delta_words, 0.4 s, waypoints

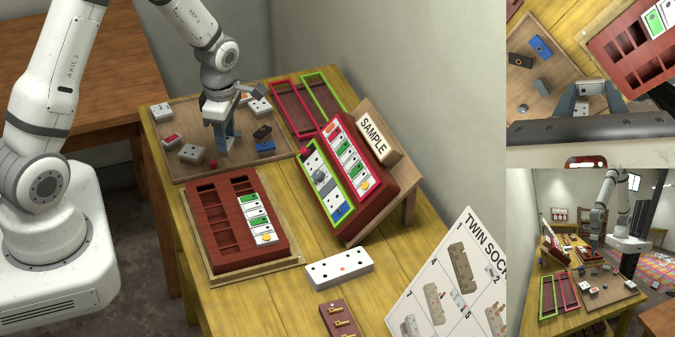R -121 1115 1392, 0 100 1, -29 1 -96, 42. Base. Camera 1225, -4 65 76, 100 6 0

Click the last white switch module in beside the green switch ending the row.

R right 30 down 2 near 76 cw 43 close 10 B500500500
